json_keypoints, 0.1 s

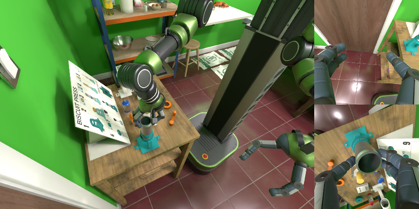R 603 8 180, 19 -9 -98, 91 -35 21, 40, tips 0 -28 145, 12 28 147, -12 28 147. L 437 355 243, 81 -9 -57, -11 -99 0, 82, tips 0 50 146, 12 -49 147, -12 -49 147. Base. Camera 743 302 662, -36 -55 -76, -85 53 1
{"right": {"points": [579.6, 19.1, 297.5, 575.8, 18.6, 173.9, 630.1, -2.2, 186.7], "thumb": [0.0, -28.3, 144.6], "index": [11.5, 28.4, 147.1], "middle": [-11.5, 28.5, 146.9]}, "left": {"points": [339.2, 366.2, 311.5, 431.1, 304.4, 242.7, 442.6, 405.6, 242.6], "thumb": [0.0, 50.1, 145.7], "index": [11.5, -48.8, 147.0], "middle": [-11.5, -48.8, 147.0]}, "base": [0.0, 0.0, 0.000]}

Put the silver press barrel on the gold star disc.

{"right": {"points": [590.9, 31.6, 295.7, 593.1, 28.2, 173.7, 613.6, -9.9, 183.2], "thumb": [0.0, -16.8, 142.6], "index": [11.5, 16.7, 144.1], "middle": [-11.5, 16.8, 143.9]}, "left": {"points": [339.7, 365.9, 311.5, 431.5, 303.9, 242.5, 443.1, 405.7, 242.6], "thumb": [0.0, 50.3, 145.7], "index": [11.5, -49.2, 147.0], "middle": [-11.5, -49.2, 147.0]}, "base": [0.2, -0.2, 0.000]}
